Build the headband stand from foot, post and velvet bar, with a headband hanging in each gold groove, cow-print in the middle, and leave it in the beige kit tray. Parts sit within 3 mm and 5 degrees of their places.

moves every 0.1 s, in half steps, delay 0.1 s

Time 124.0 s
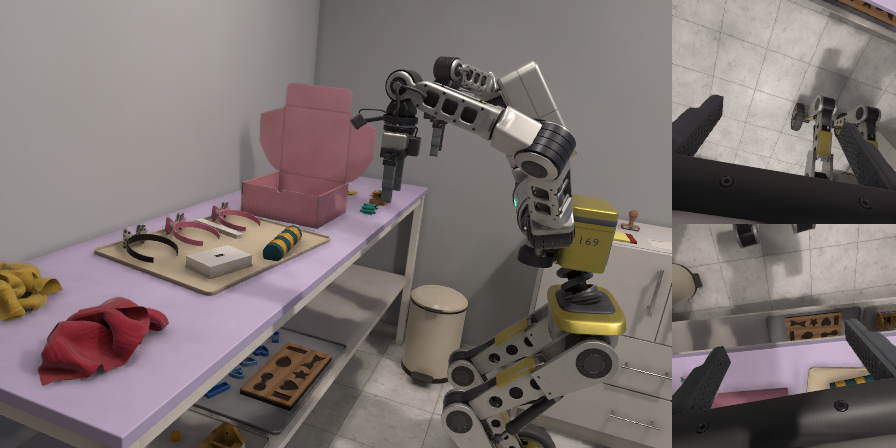C517 R574552610500600500472500404110e626512657 L534562518500600500528500596110e597529489

hold
R500496500 L500496500
R500488500e500488500 L500488500e500488500
R500476500e500474500 L500476500e500476500
R500466500e500464500 L500466500e500464500
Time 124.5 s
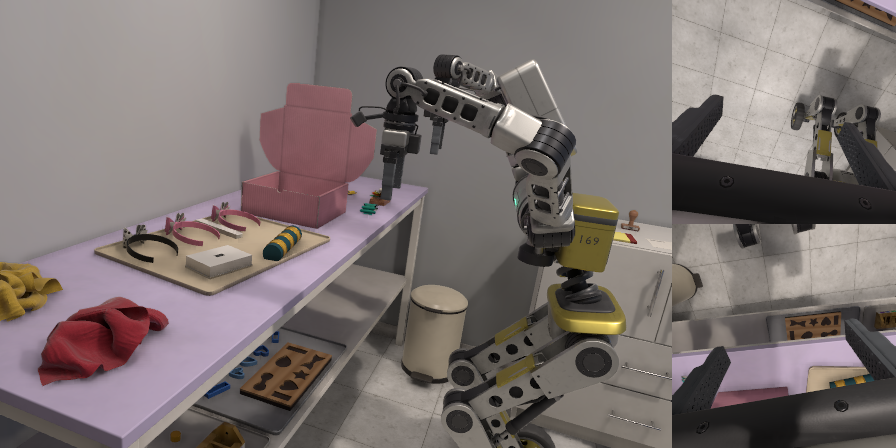C517 R574550610500600500472500404110e626511657 L534560518500600500528500596110e597528489

R500458500e500460500 L500458500e500460500
R500448500e500458497 L500448500e500454503
R500452500e499458498 L500452500e500456503
R500456500e500458500 L500456500e501458502
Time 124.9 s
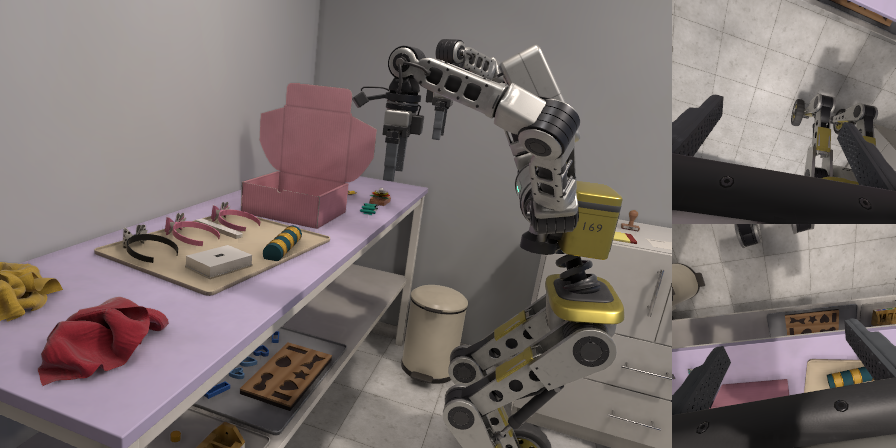C517 R574538610500600500472500404110e626500657 L534549518500600500528500596110e597517489

R500458500e500460500 L500458500e500458500
R500460500e500460500 L500460500e500460500
R500462500e500460500 L500460500e500460500
R500464500e500460500 L500462500e500460500
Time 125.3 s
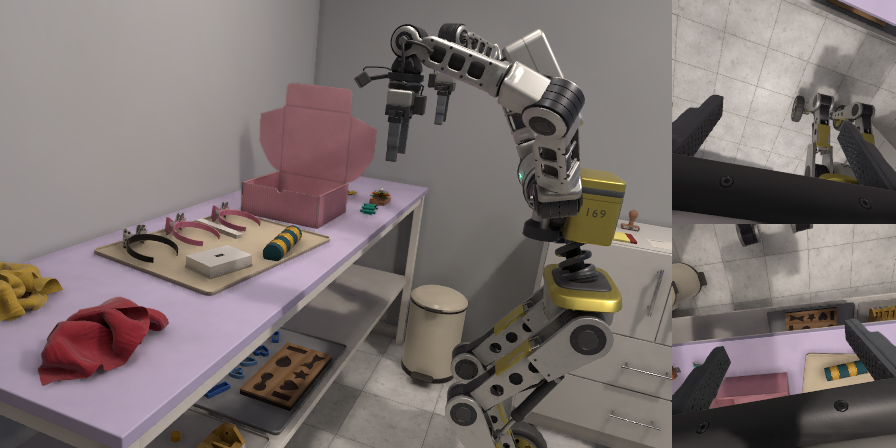C517 R574530610500600500472500404110e626494657 L534541518500600500528500596110e597510489

R500462500e500460500 L500462500e500460500
R500460500e500460500 L500460500e500460500
R500458500e500460500 L500460500e500460500
R500460500e500460500 L500462500e500460500
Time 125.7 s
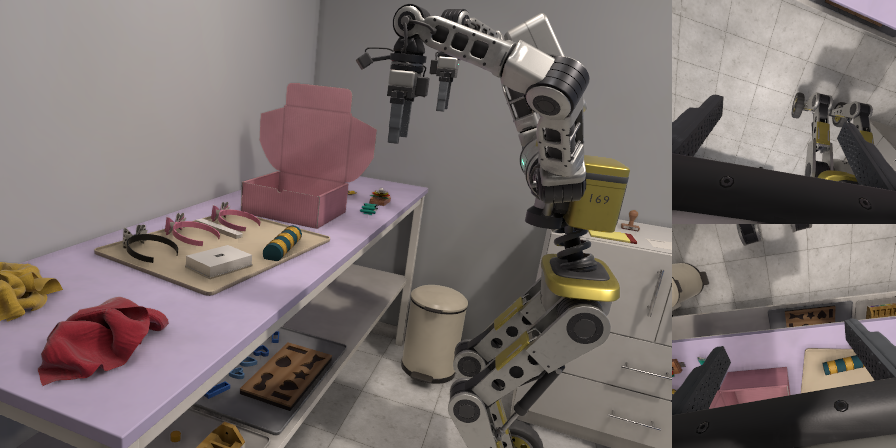C517 R574522610500600500472500404110e626485657 L534532518500600500528500596110e597501489

R500462500e500460500 L500460500e500460500
R500462500e500460500 L500460500e499460498
R500460500e500460500 L500460500e500460500
R500460500e500460500 L500462500e500460500
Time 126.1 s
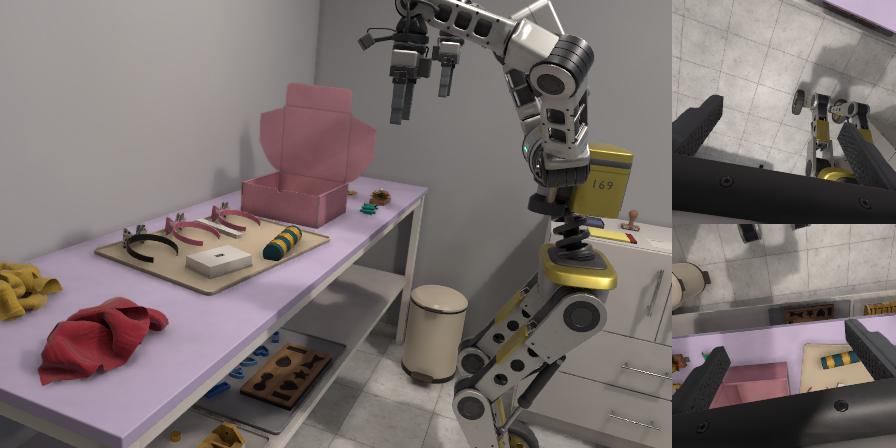C517 R574513610500600500472500404110e626476657 L534524518500600500528500596110e597492489

R500466500e500460503 L500466500e500462497
R500478500e501464504 L500478500e501470494
Re500482503 L500490500
R500498500
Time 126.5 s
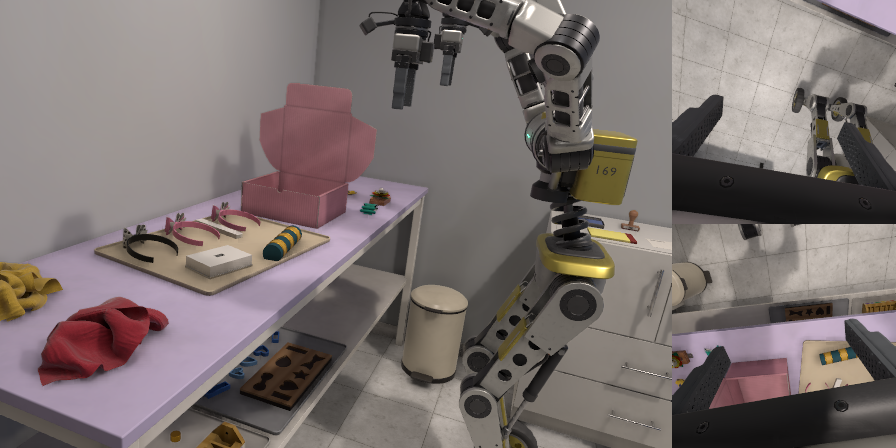C517 R574507610500600500472500404110e626467657 L534517518500600500528500596110e597484489

hold
hold
hold
hold
B502500503
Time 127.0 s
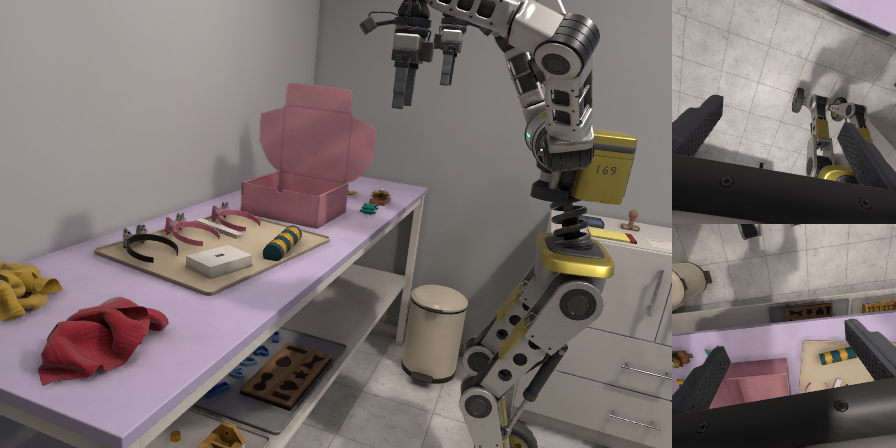C517 R574507610500600500472500404110e626467657 L534517518500600500528500596110e597484489

B505500511
B510500520
L499502498 B515500529
R497500500 B519501538
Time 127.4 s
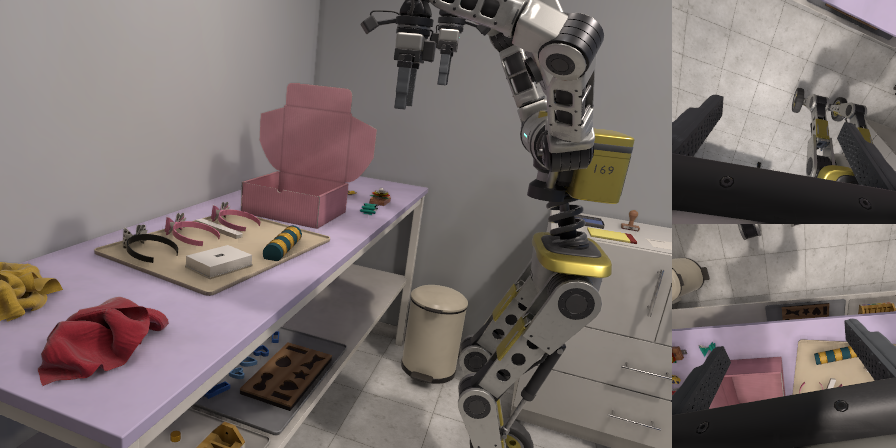C517 R570507607500600500476500403110e622467657 L535517514500600500524500597110e598484488

L499500498 B523501546
B527501553
R499500498 B530502559
R499500498 L500500500 B533502565
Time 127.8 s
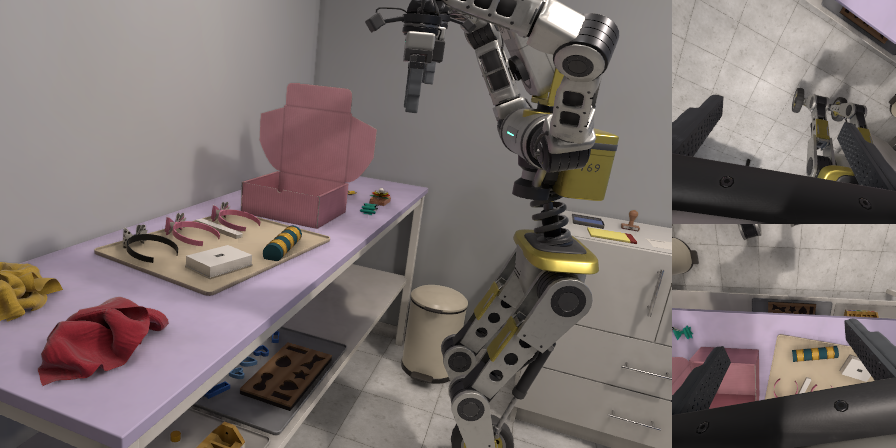C517 R556507595500600500493500400110e597467652 L537517496500600500507500600110e604484481

B536502570
L500500497 B538502575
B539503578
B540503580
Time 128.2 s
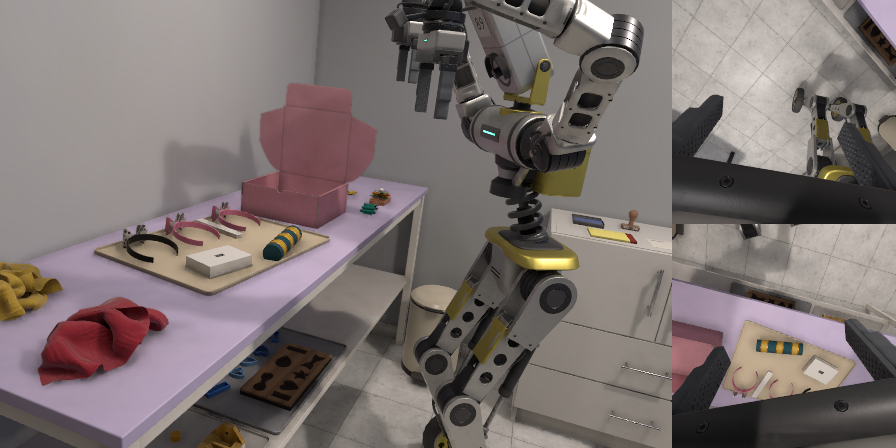C517 R542507578500600500513500401110e575467644 L542517477500600500487500599110e610484476

L502500499 B540503581
B541503581
B540503580
B539503578
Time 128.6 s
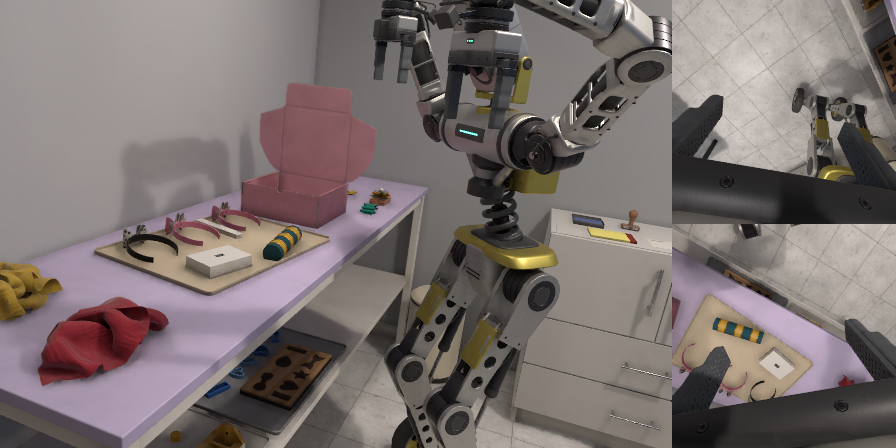C517 R529507549500600500540500408110e539467619 L557517453500600500460500592110e624484470

B538503575
B536503571
B533502566
B530502560
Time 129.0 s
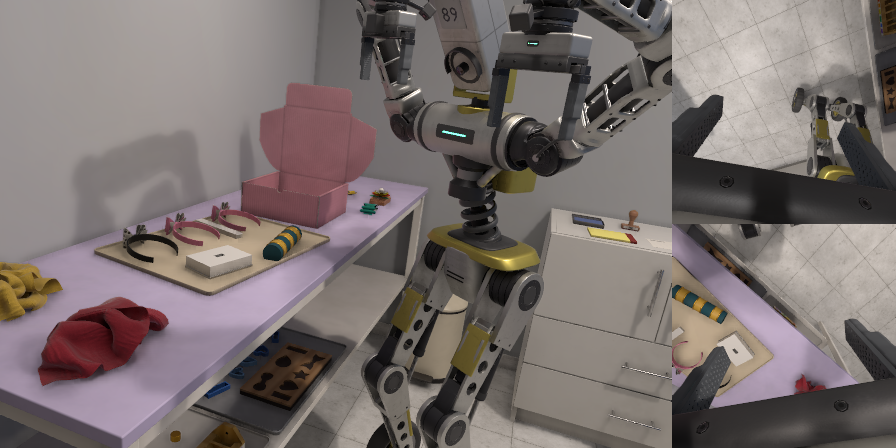C517 R524507527500600500557500418110e523467601 L571517439500600500443500582110e632484469

B527501554
L498500501 B524501547
B520501539
B515500530
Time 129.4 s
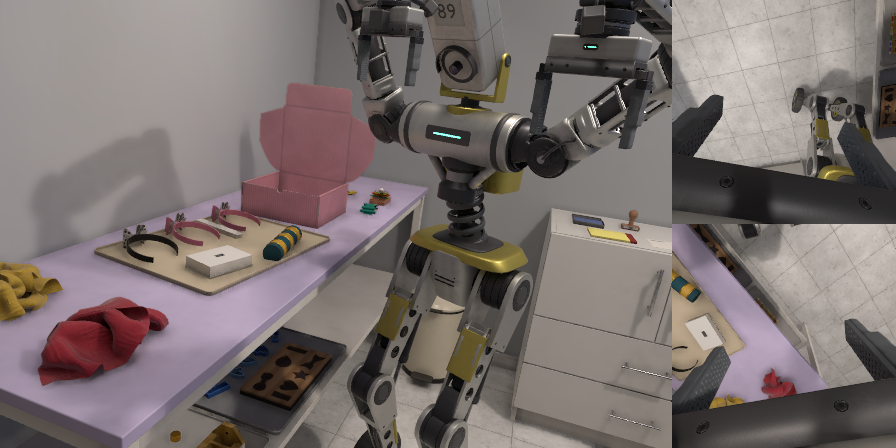C517 R524507510500600500569500428110e510467581 L583517429500600500431500572110e640484469

B511500522
B506500513
R498500501 L497500500
hold
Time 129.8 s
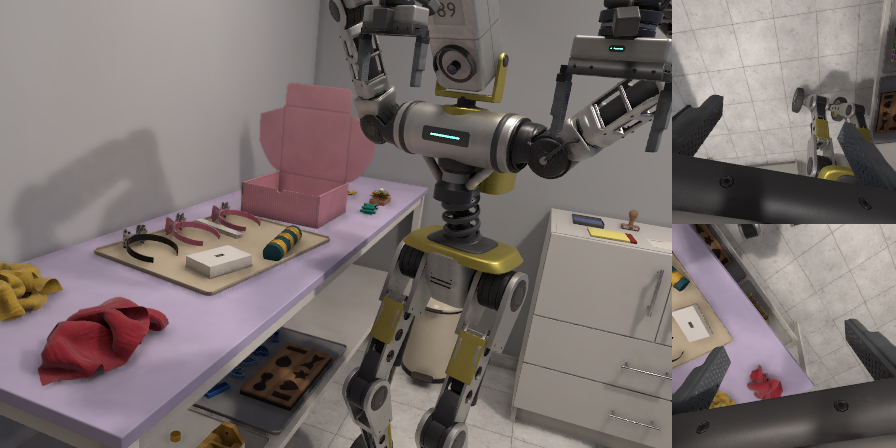C517 R525507503500600500573500432110e506467572 L588518426500600500427500568110e643484469

hold
hold
R500500500
hold
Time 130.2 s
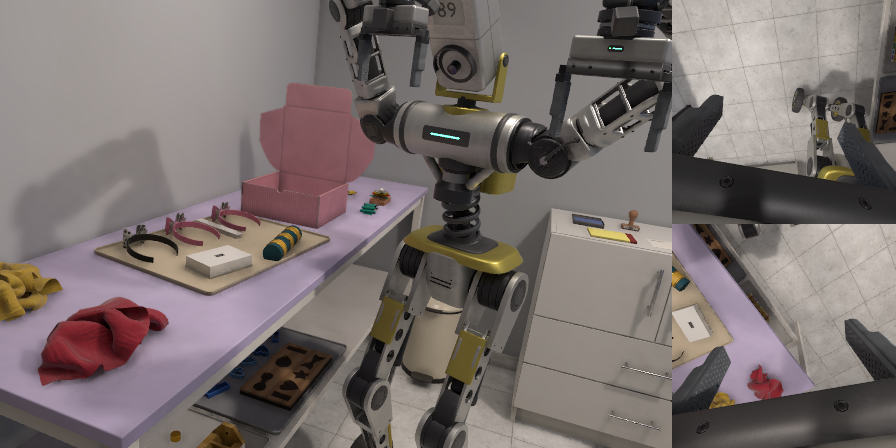C517 R524507504500600500573500432110e506467572 L588517426500600500427500568110e643484469

hold
hold
R492512509497504500460
R480526520494508499460
R464544536490516497460
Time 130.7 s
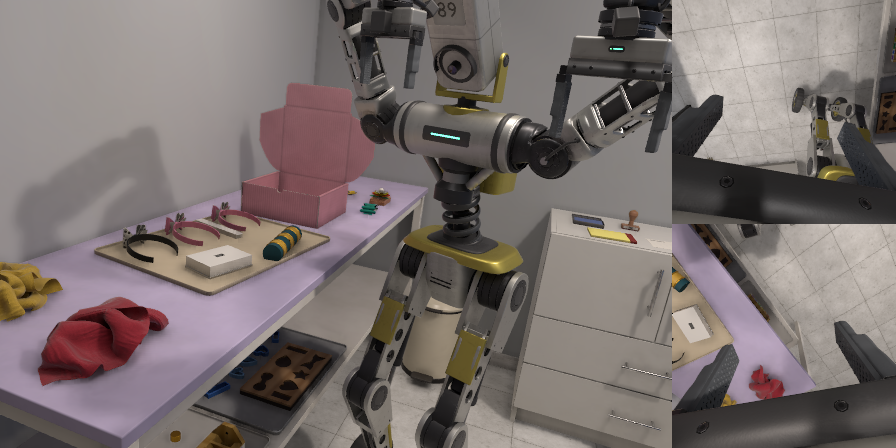C517 R523509505500600498571499430077e505467573 L588518426500600500427500568110e643484469

R450560547486522496468e434520575
R439572558483526495500e413542586
R434580565482528496500e416554597
R434584568482530496500e423568599
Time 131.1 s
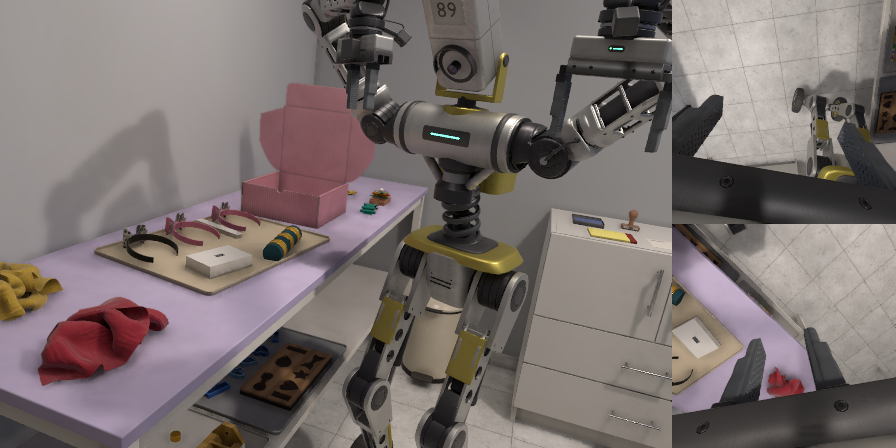C517 R512522516502599487558489420038e491472589 L588517426500600500427500568110e643484469

R434584568482530496500e434578603
R432584566482528496500e441594603
R432584566483530498500e455604601
R432584569489532499500e467614594
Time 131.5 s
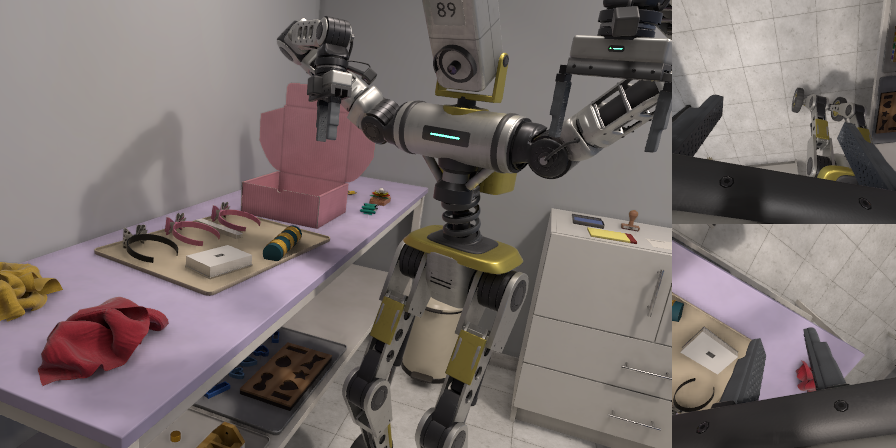C517 R495543532500596471536473411038e473495616 L588517426500600500427500568110e643484469

R433584570496532498500
R434588572504534499500
R436590574514534502500
R437592578522536503500
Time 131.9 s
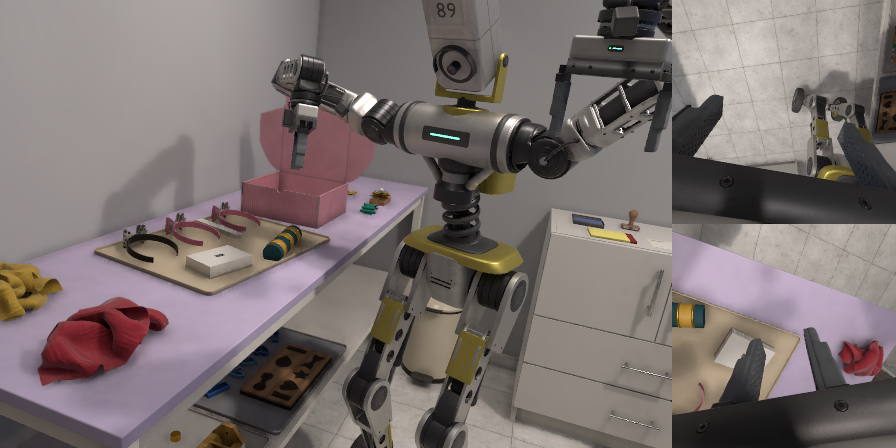C517 R482560545494596472515473405038e471513630 L588517427500600500427500568110e643484469

R436592581531540504500e504560528
R438592582535540506500
R438588587536540507500
R439582591536538513500
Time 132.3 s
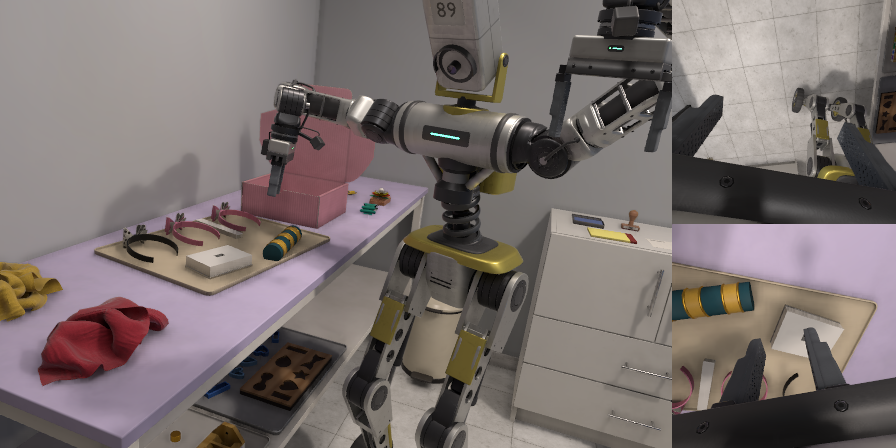C517 R469580563487599496487495401038e473527636 L588517426500600500427500568110e643484469

R437578595532536518500
R437572598524532524500
R438566602518530529500
R439560607516528536500e541522542 Le500500500
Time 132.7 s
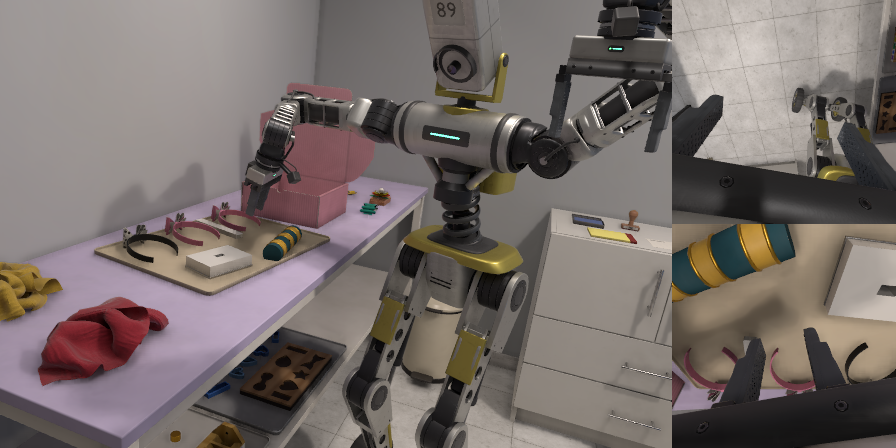C517 R455597583475595521461510408038e476533642 L588517426500600500427500568110e643484469

R439554607513524539500e538506539
R441548600511520537500
R448540589509518534500
R462530565507514525500
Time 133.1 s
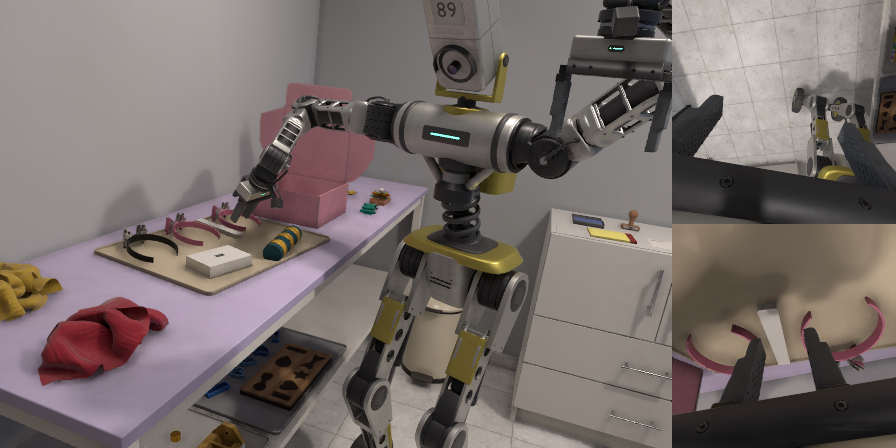C517 R441610607454581535442503418038e486536651 L588517427500600500427500568110e643484469

R475520543505508516500e498492501
R486510521502504509500e495490497
hold
hold
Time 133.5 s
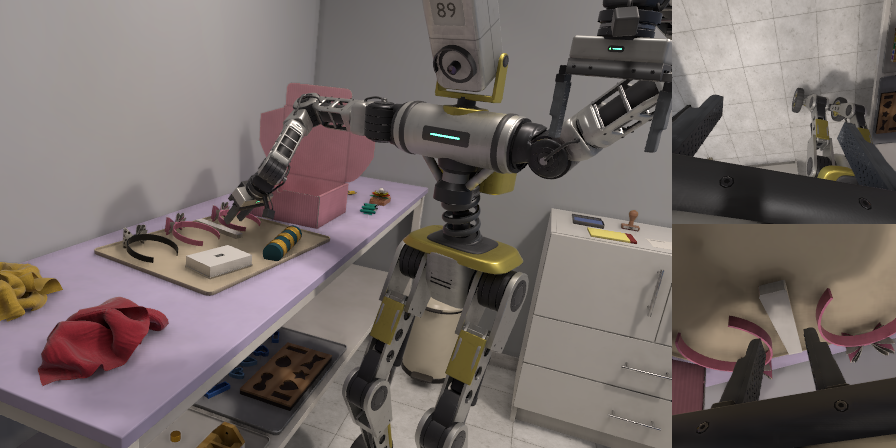C517 R438612613449577539439500421038e486535651 L588517426500600500427500568110e643484469

hold
R496512501
R491526505501500502500
R488536507
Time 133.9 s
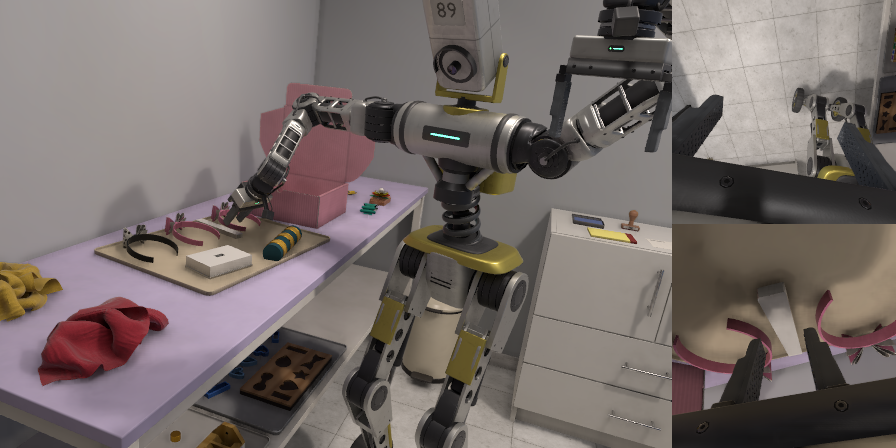C517 R437615614449576539439500421038e484535650 L588517426500600500427500568110e643484469

R489536509
R492528506
R495518504
R498508501
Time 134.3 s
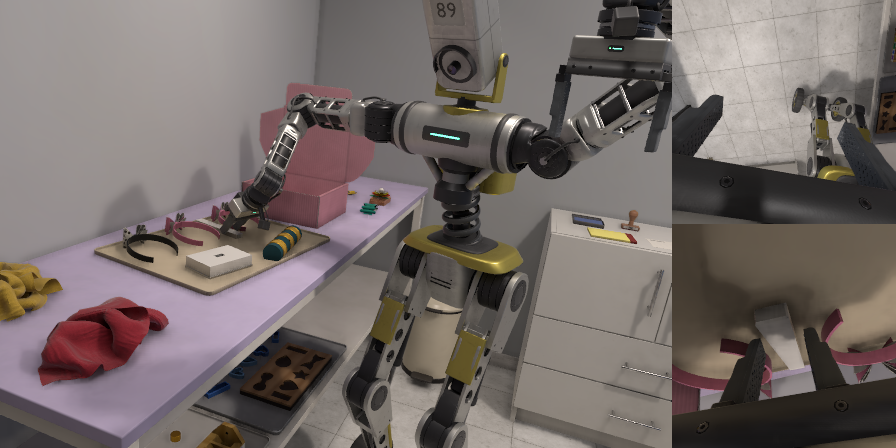C517 R435621615449576539439500421038e482535647 L588517426500600500427500568110e643484469

R500502500
hold
R500500500502500499462
hold
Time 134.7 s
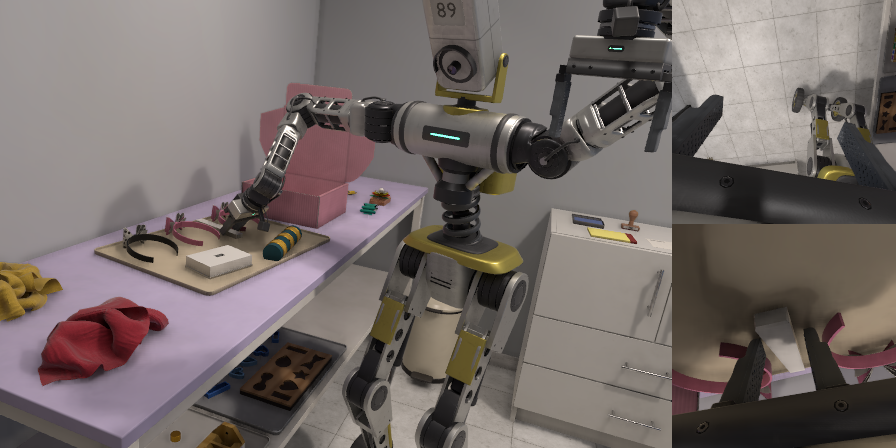C517 R435622615449576539439500421037e481535647 L588517426500600500427500568110e643484469

hold
hold
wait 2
R500484500497500500500
R500466497496500498500
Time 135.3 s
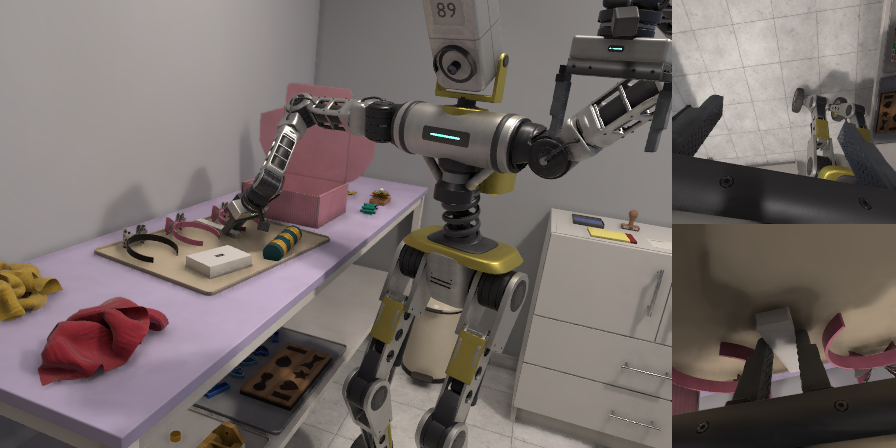C517 R435620615449577539439500421023e482535648 L588517426500600500427500568110e643484469

R502444483493502488500
R503428465486506476500
R505414445477508465500
R507408431472508458500
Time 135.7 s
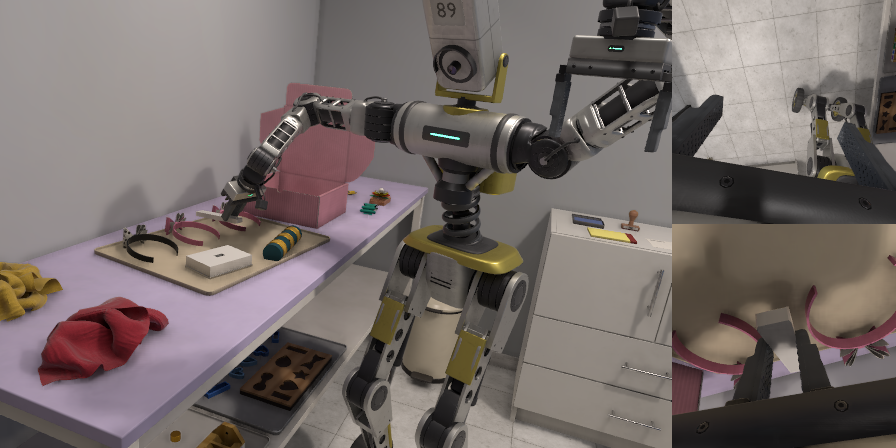C517 R436605608464588532436502423023e486534652 L588517426500600500427500568110e643484469

R510414419471508454500
R509422409469506451500
R510432400467504452500
R512438396466502453500
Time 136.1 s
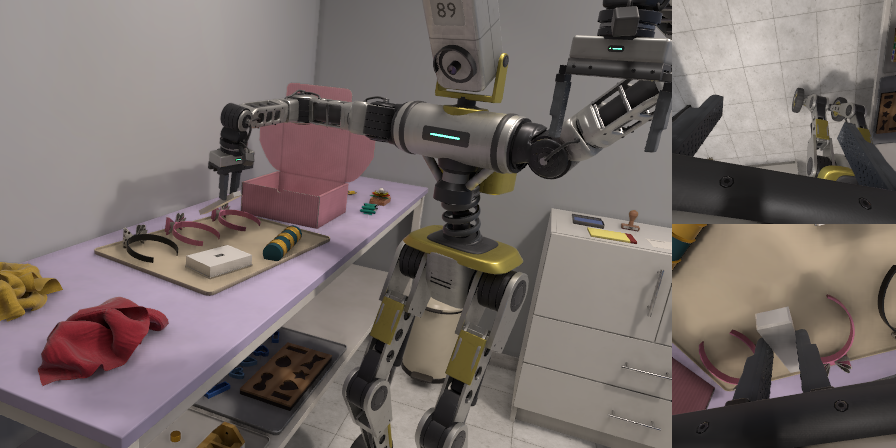C517 R438588589500599511435508425023e478533643 L588517426500600500427500568110e643484469

R512442396464502454500
R509446399464502454500
R508458410461502457500
R505472422458502459500
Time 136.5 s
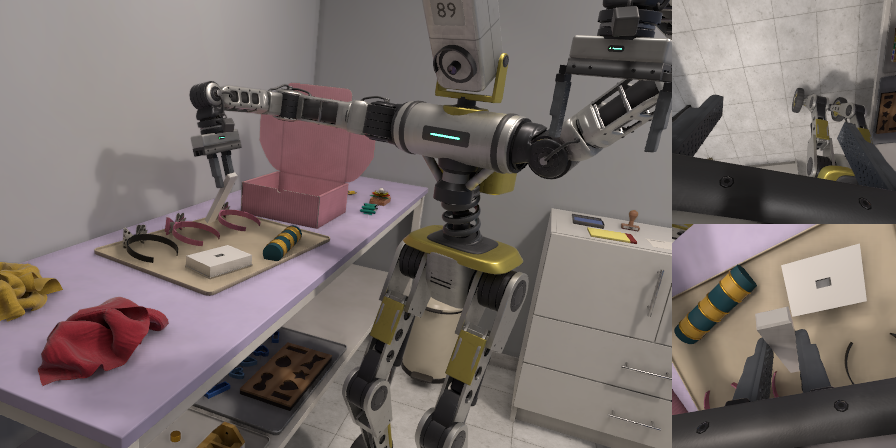C517 R440577569530595488437510423023e470531633 L588517426500600500427500568110e643484469

R502486438456504461500e486502470
R500498449457504465500e489504476
R497510461462504471500
R498522471469502476500
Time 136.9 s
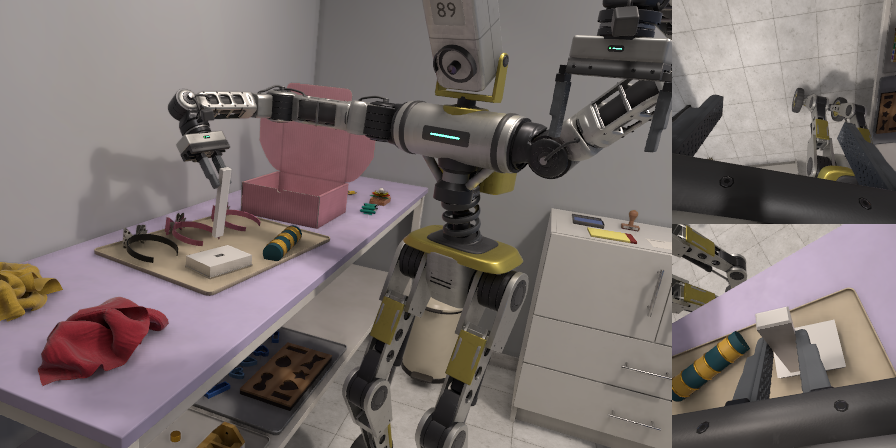C517 R441575555555572457437502423023e466532625 L588517426500600500427500568110e643484469

R499530483482502486500
R501530494
R500520500500500500500
hold
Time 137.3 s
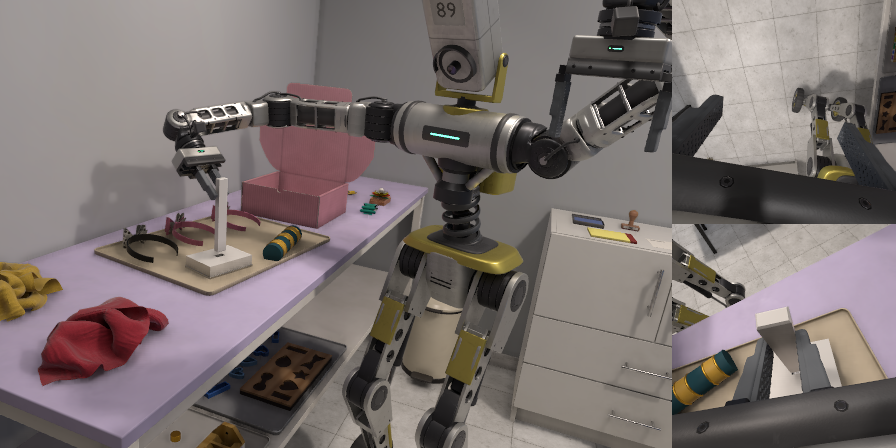C517 R440581553559564451436500423023e465535623 L588517426500600500427500568110e643484469

R501500502500500500500
hold
hold
R499504498
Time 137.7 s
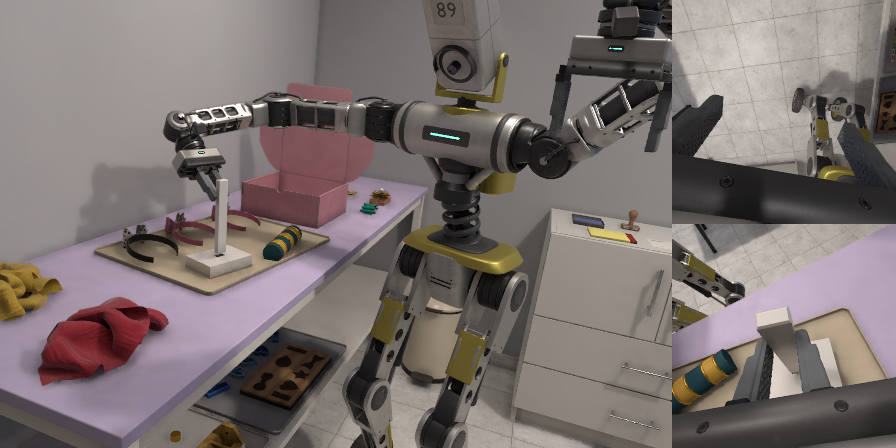C517 R441581553559564451436500423023e465535623 L588517427500600500427500568110e643484469

R499508498
R502512499
R500512500
R500514500
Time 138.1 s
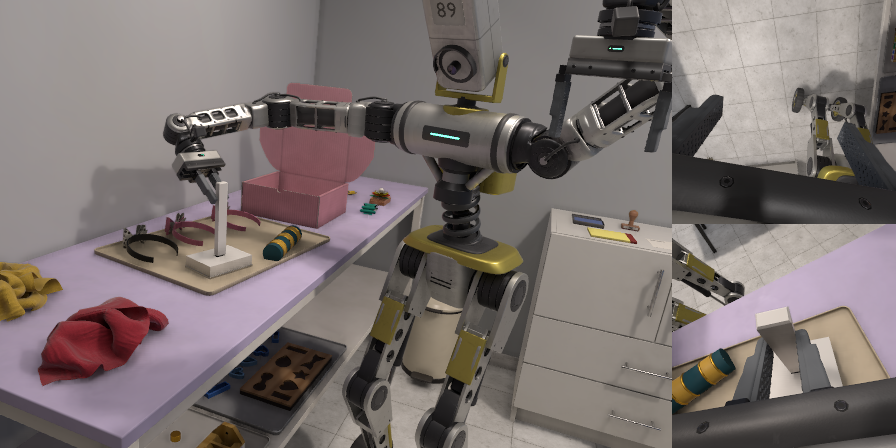C517 R440583553559564451436500423023e465535622 L588517426500600500427500568110e643484469

R500516500
R500522500
R502532499
R503540498
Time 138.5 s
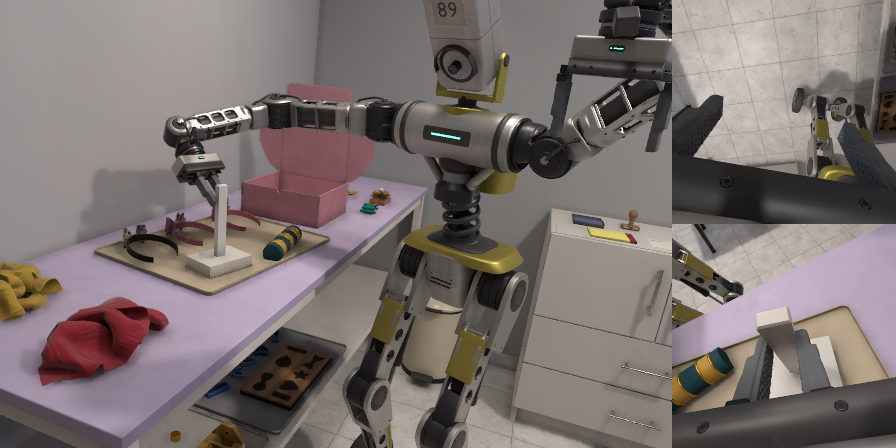C517 R440585553559563450436499423023e465536622 L589517427500600500427500568110e643484469

R503546498
R500542500
R497534502
R498532504
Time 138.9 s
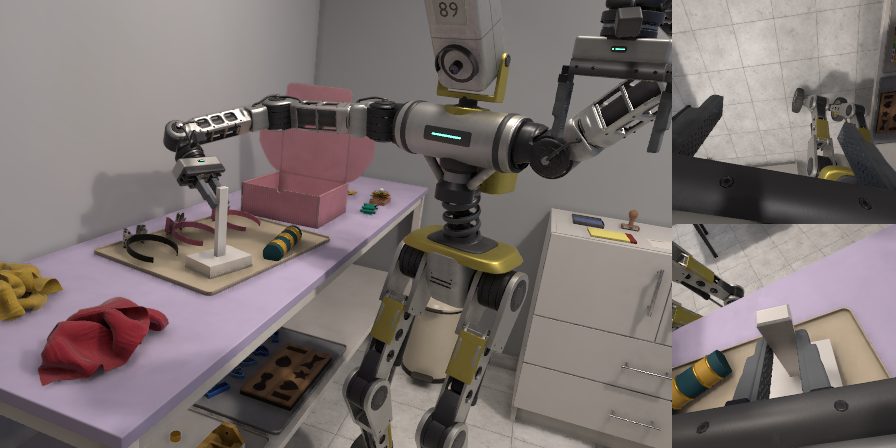C517 R441585553560562450437499423023e465537621 L589518427499600500427500568110e643484469

hold
hold
R495526504
R495524504
R498532504
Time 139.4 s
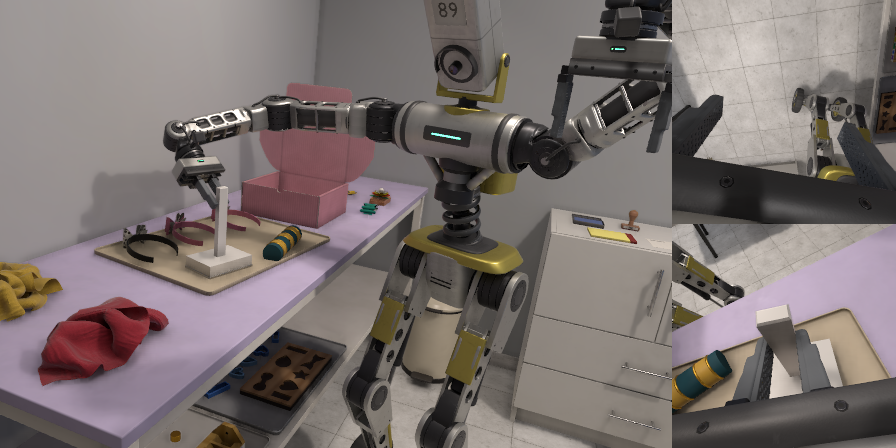C517 R441585553561562450437499423023e465537621 L589518427500600500427500568110e643484469

R498540504
R498538504
R495534504
hold
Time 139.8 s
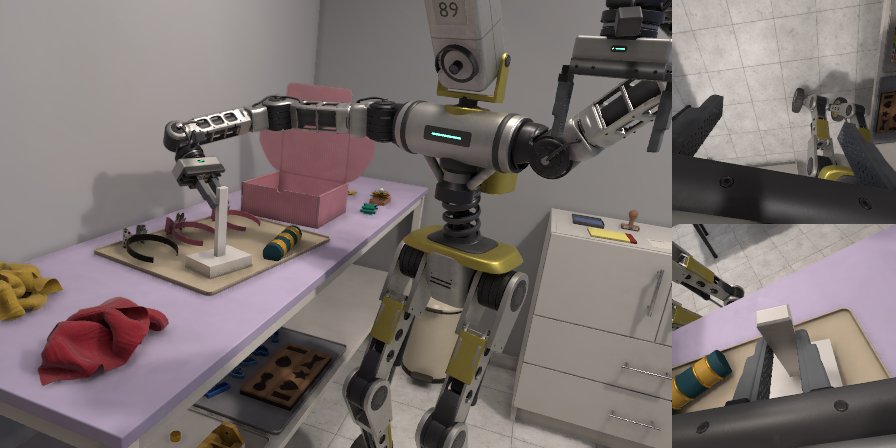C517 R441586553561561449437499423023e465537621 L589517427499600500427500568110e643484469

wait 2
R498526504
R498522504
R498530504
R500538503
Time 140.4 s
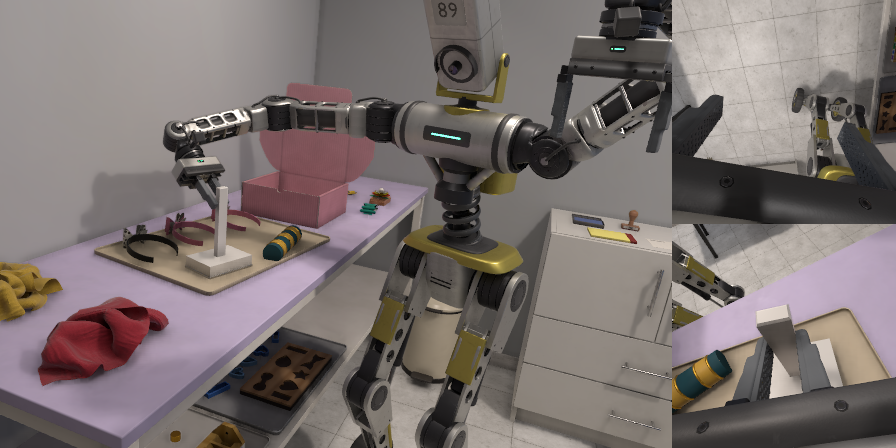C517 R441586553560562450436499423023e465537621 L589517426500600500427500568110e643484469

R500540503
R497540502
R497538502
R497534502
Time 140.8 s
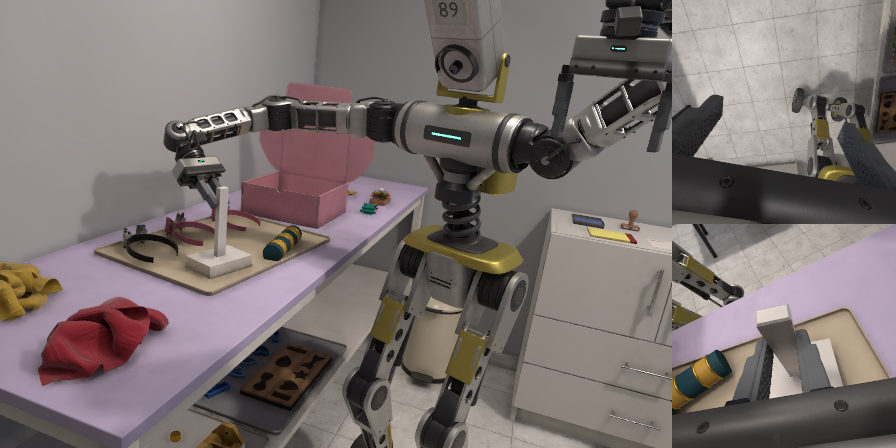C517 R441586553561561449437499423023e465537621 L589517427499600500427500568110e643484469

hold
R497532505
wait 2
R498526504
R498522504
R498530504
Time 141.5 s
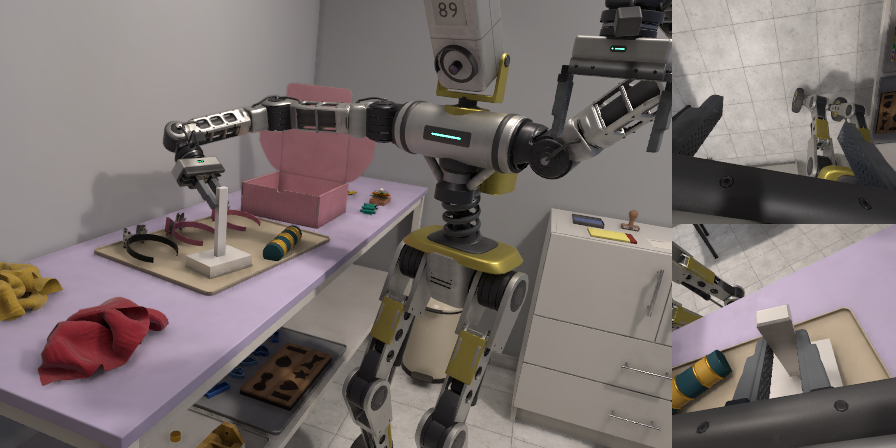C517 R441586553560562449437499423023e465537621 L589517427500600500427500568110e643484469

R498538501
R498540501
hold
R498536504
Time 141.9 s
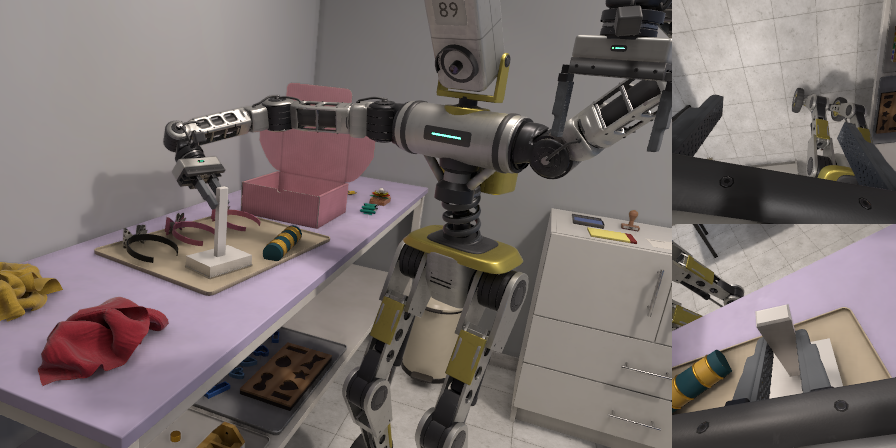C517 R441586553560562450437499423023e465537621 L589517427499600500427500568110e643484469

R497532505
hold
hold
R497526502
R497522502
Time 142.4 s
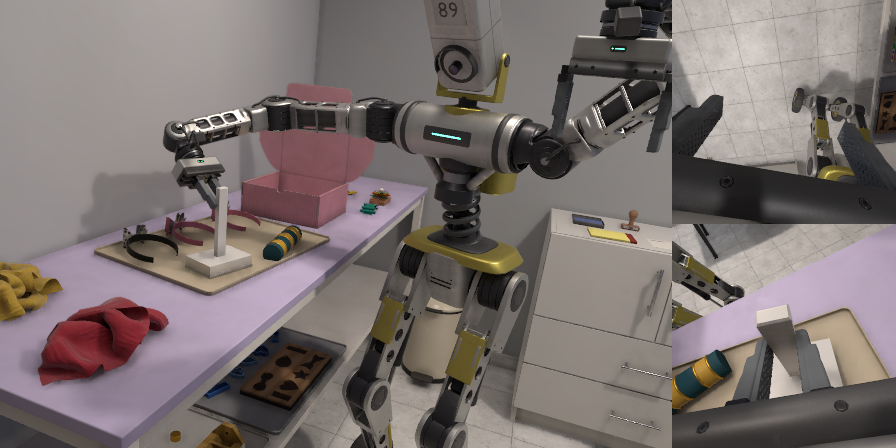C517 R441586553561562450437499423023e465537621 L589517427499600500427500568110e643484469

R498528504
R498538504
R500540503
hold
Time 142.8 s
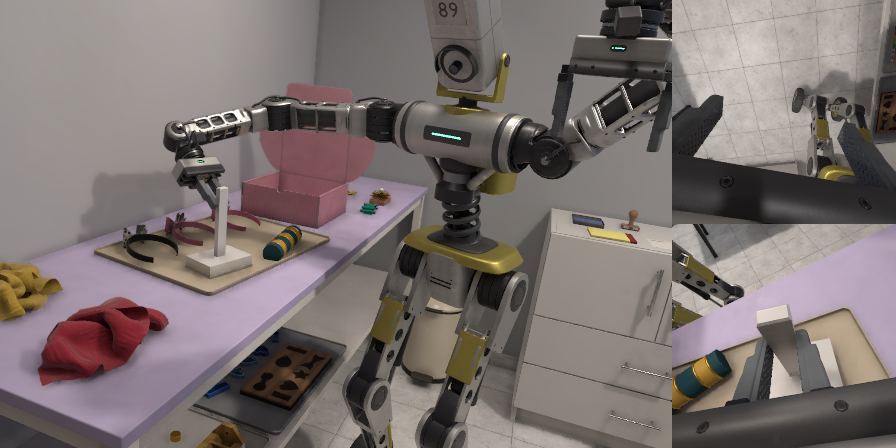C517 R441586553560562449437499423023e465537621 L589517427499600500427500568110e643484469

R497536502
R495532504
hold
hold
R497534505509500508500
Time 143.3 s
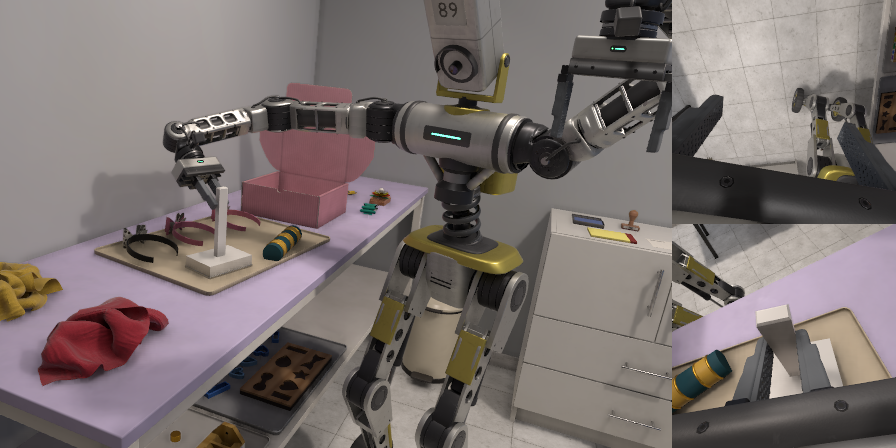C517 R441586553561561450437499423023e465537621 L589517427499600500427500568110e643484469

R493540508513502510500
R490544510514502512500
R490548510514500512500
R495554509
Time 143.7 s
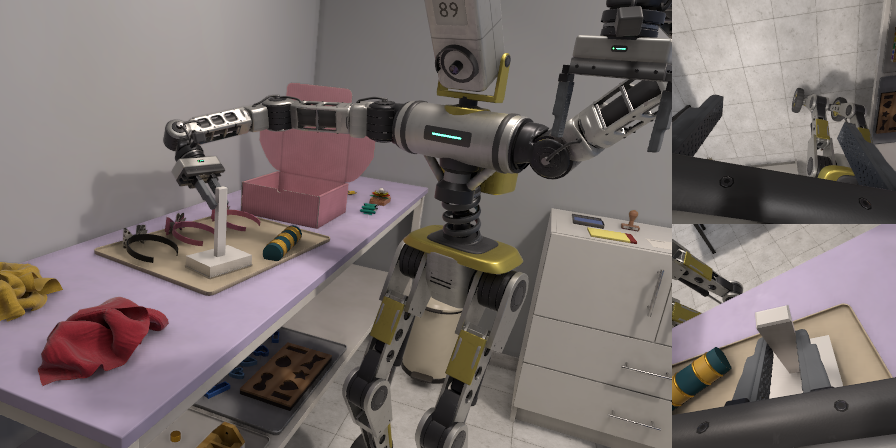C517 R440586553559564451436499423023e465537621 L589517427499600500427500568110e643484469

R496556508
R498554507
R497554505
R497554505
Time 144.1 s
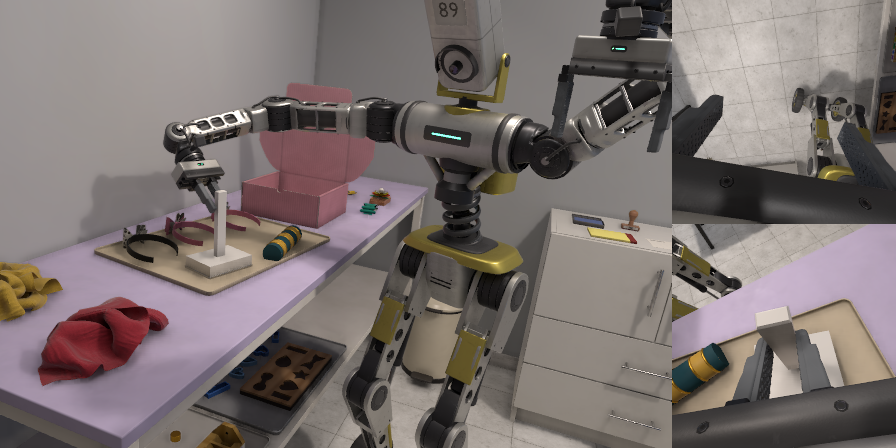C517 R440589553558565451437499423023e464538621 L589517427499600500427500568110e643484469

R498554507
R498552507
hold
R497548505
R498544504509502505500
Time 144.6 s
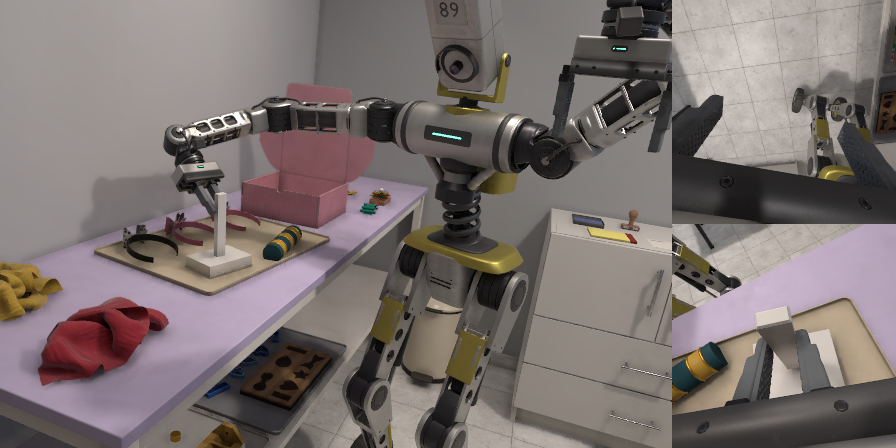C517 R440590553559565451437499423023e464538620 L589517427499600500427500568110e643484469

R498538504508502504500
R500532503
R500528503505500503500
R500522503504500502500
R501516502
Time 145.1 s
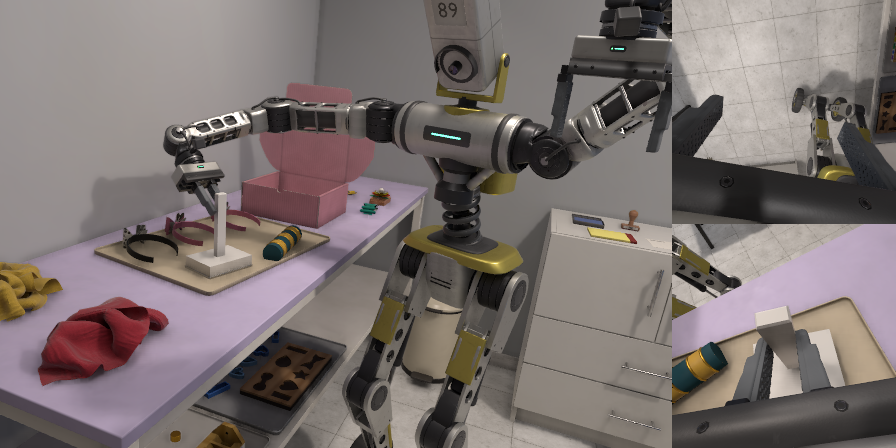C517 R440590553559565451436499423023e465538621 L589517427499600500427500568110e643484469

R501512502503500500500
R503506500502500499500e501492502
R502502499499500498500
R502500499
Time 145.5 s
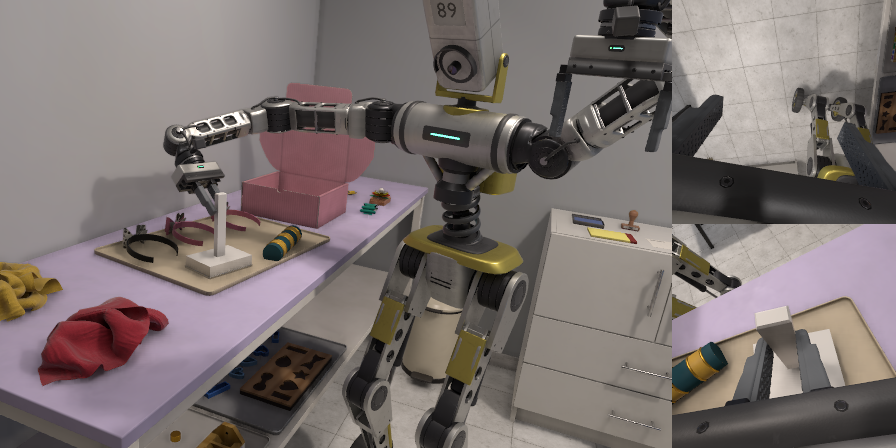C517 R440590553558565451436499423023e465537621 L588517427500600500427500568110e643484469

hold
hold
R502500499499500498521
hold
hold
